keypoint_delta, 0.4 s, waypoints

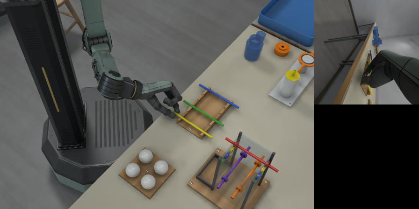R 50 1117 798, 58 71 -41, 66 -11 75, 0, tips 19 45 149, 21 69 151, 8 53 89, -13 49 79. Base. Camera 1903, -1 80 60, 100 1 0

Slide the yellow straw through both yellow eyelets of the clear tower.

R499500499502500502502500502t501504499i501495499m500500496r500501498 B500500500
